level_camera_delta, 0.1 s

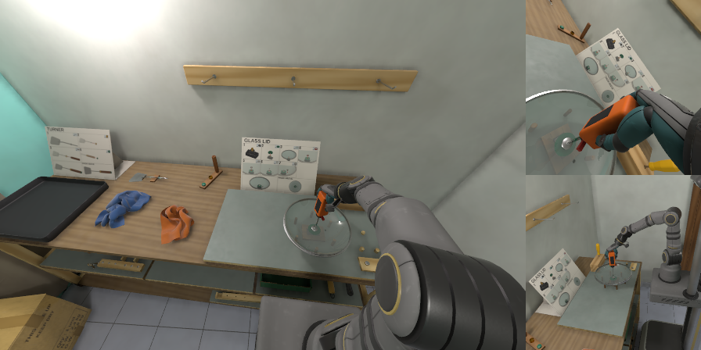R 226 514 419, 0 100 4, -24 -4 97, 36, tips 13 13 104, 18 62 105, 4 62 105. Base. Camera 747, 0 66 75, 100 0 0

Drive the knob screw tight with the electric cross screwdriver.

R500503500500500500485t500525493i500490498m500484494
